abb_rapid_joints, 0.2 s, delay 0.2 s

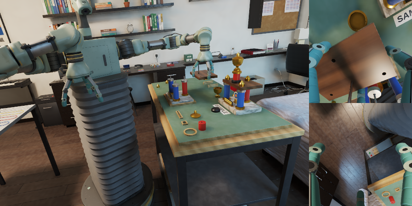R joints 95 38 -74 131 -120 127 139, 354 -147 233, 0 0 -100, 0 100 0, 142, tips 0 -82 147, 71 41 147, -71 41 147. L joints 107 91 -100 95 -131 120 -65, 342 600 169, 0 1 -100, 89 -46 0, 119, tips 0 60 148, 63 -33 147, -63 -34 148. Torso joints 387. Base. Camera 1118 -296 463, -78 50 -37, 57 82 -10
T_ROB_R: MoveAbsJ [94.9,38.4,-73.9,130.5,-119.6,127.2,139.2], vmax, fine, tool0;
T_ROB_R: g_MoveTo 142.1;
T_ROB_R: Set_thumb [0.0,-81.8,146.7];
T_ROB_R: Set_index [70.7,40.8,146.7];
T_ROB_R: Set_middle [-70.7,40.8,146.7];
T_ROB_L: MoveAbsJ [107.1,91.5,-99.8,94.7,-131.1,119.9,-64.8], vmax, fine, tool0;
T_ROB_L: g_MoveTo 119.0;
T_ROB_L: Set_thumb [0.0,60.1,148.0];
T_ROB_L: Set_index [63.0,-33.4,147.4];
T_ROB_L: Set_middle [-62.5,-33.8,147.9];
Set_torso [387.4];
Set_base [0.0,0.0,0.0];

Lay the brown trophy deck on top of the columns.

T_ROB_R: MoveAbsJ [94.9,38.3,-73.9,130.6,-119.6,127.2,139.4], vmax, fine, tool0;
T_ROB_L: MoveAbsJ [107.4,83.3,-96.3,100.5,-130.0,124.9,-53.6], vmax, fine, tool0;
T_ROB_L: g_MoveTo 104.3;
T_ROB_L: Set_thumb [0.0,44.8,147.9];
T_ROB_L: Set_index [25.0,-20.4,148.4];
T_ROB_L: Set_middle [-26.5,-22.8,148.9];
Set_base [-0.1,0.1,0.0];
